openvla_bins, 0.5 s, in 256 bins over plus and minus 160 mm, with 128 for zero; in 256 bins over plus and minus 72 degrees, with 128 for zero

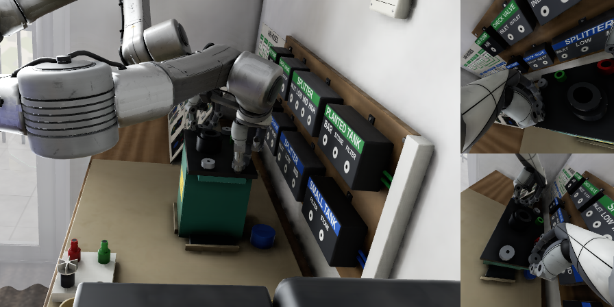R 20 20 956, -14 91 39, 19 -36 91, 19, tips 16 33 134, 25 69 135, 6 67 134, -11 44 66. L -69 -66 1115, -15 90 42, -77 16 -62, 19, tips 16 -33 133, 26 -68 134, 6 -69 134, -11 -43 68. Base. Camera 623, 14 -90 -40

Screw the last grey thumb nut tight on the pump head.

128 128 129 115 209 164 9 127 128 128 128 128 128 128 128 128 128 130 124 128 128 129 115 209 165 10 128 128 128 128 128 128 128 129 128 128 127 124 128 128 128
